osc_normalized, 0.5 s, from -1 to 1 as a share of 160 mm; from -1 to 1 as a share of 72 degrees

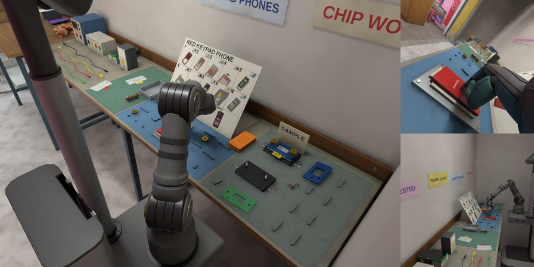R 370 363 33, -10 24 -97, 0 97 24, 0, tips 18 37 68, 14 41 105, 5 37 63. Base. Camera -170 -341 704, 54 55 -63, 72 -69 1

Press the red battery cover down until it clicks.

[0.035, 0.007, 0.085, -0.155, -0.071, -0.009, 1.00, 0.000, 0.000, 0.000, -0.006, 0.000, 0.002, 0.000, 0.000, 0.000, 0.000, 0.000, 0.000]
